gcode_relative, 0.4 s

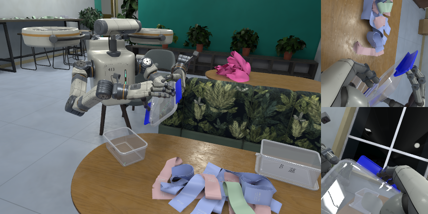R 564 50 246, 10 76 -64, 48 53 70, 96, tips 15 -21 119, 21 113 120, 4 114 122, -12 113 118, -28 104 103. L 501 108 276, 32 -95 -2, -59 -22 77, 46, tips 15 -17 124, 24 -78 126, 6 -79 125, -10 -40 66, -21 -39 60. Camera 1313 -322 566, -83 41 -39, 43 90 4

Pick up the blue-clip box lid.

T1 G91 G1 X3.6 Y-16.2 Z-5.0 A-9.4 B-2.8 C5.2 S96.0
T1 M100 (thumb) 1.1 -0.3 -0.1
T2 G91 G1 X7.8 Y-18.5 Z-11.1 A-2.9 B12.8 C-3.0 S29.2
T2 M100 (thumb) 1.0 -7.9 -1.0
T2 M100 (index) 0.0 6.1 -0.8
T2 M100 (middle) 0.0 4.0 -1.0
T2 M100 (ring) 0.0 0.1 -0.8
T2 M100 (little) -0.8 0.7 -1.6
